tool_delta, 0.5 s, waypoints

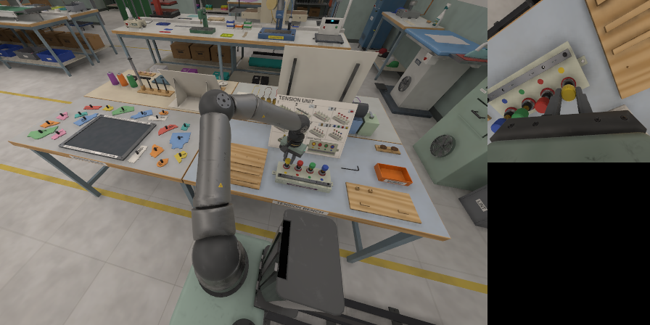R 226 642 554, 0 100 0, -79 0 61, 27. Base. Camera 735, 0 77 64, 100 0 0

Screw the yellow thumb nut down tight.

R501500500500500500515 B500500500
